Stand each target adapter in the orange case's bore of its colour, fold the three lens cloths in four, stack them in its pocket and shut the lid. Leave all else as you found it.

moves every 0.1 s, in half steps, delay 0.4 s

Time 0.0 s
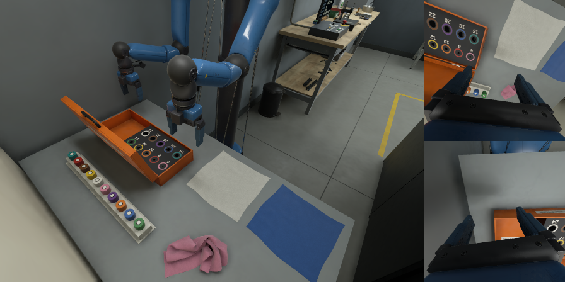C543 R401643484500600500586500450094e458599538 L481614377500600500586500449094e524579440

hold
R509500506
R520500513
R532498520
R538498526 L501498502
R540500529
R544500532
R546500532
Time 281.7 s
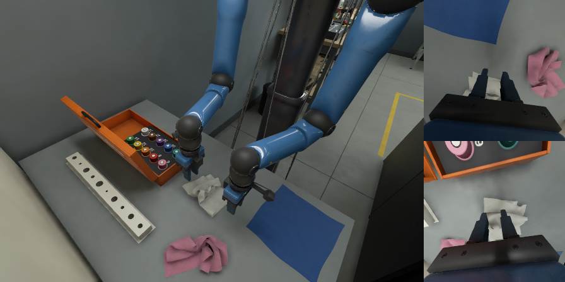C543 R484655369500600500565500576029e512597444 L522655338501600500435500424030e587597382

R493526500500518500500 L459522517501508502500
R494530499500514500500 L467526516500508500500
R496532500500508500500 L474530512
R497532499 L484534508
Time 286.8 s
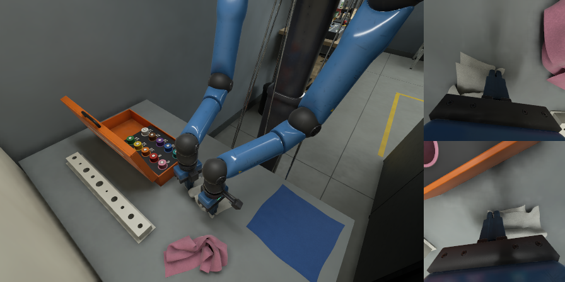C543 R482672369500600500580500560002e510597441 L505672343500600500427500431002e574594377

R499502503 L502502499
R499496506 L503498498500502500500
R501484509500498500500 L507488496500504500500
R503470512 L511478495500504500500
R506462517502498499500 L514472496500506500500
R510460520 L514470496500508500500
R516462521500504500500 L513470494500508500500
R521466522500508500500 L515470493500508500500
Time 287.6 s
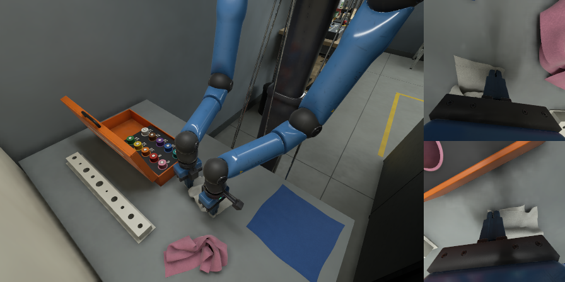C543 R482669370500600500579500561002e511597444 L506670342500600500426500433002e575594378

R524466523499510498500 L517470494500510500500
R526468522499512498500 L517472494500510500500
R528468522502512499500 L518472495499510498500
R528468522502512499500 L518472495499512498500
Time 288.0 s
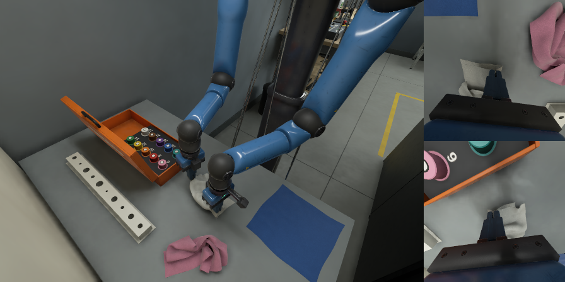C543 R485660375500600500581500559002e514598450 L509663341500600500422500437002e579595379

R528470522500512500500 L518472495500512500500
R530472521500514500500 L518472495500510500500
R533480519500514500500 L518472495502512499500
R539486518502514499500 L519474497502512499500
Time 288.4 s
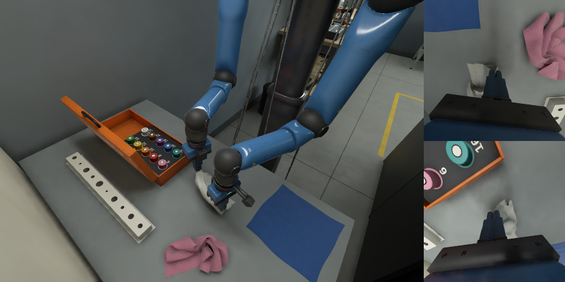C543 R491653380500600500586500551002e516599456 L513656340500600500417500444002e582596380

R542490518502514499500 L521478499500512500500
R544494517500514500500 L522482501500514500500
R546496516499514498500 L525486506500516500500
R546494516499514498500 L526490507500518500500
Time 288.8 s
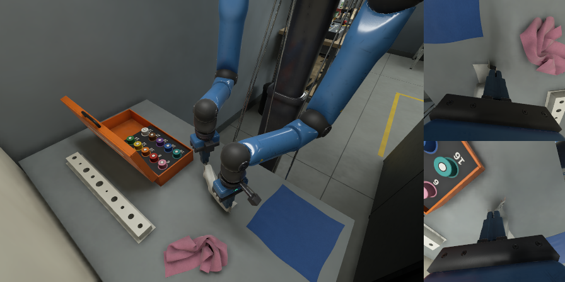C543 R500647385500600500591500540002e518599461 L518650339500600501412500453002e585597381

R544494517500514500500 L525492510499518498500
R544494517500514500500 L525492510499518498500
R544494517502514499500 L525492510500518500500
R544494517501514497500 L527494509500518500500
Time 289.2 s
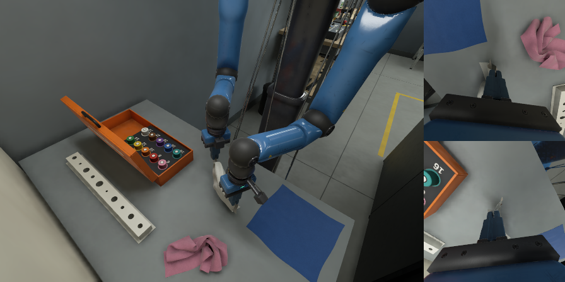C543 R509646388500600500595500531002e518599467 L522647339500600500407500463002e589598383

R546494516499514498500 L527494509500518500500
R544494517500514500500 L525492510500518500500
R540494515500514500500 L523492509500516500500
R534496512500512500500 L519494507500514500500
